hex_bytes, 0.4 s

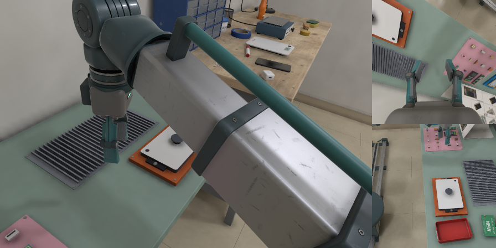R -98 326 367, 0 100 -1, -4 -1 -100, 53. Camera 509, 6 58 81, 99 -10 0

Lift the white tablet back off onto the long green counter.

A0E4A788E7F7801451715
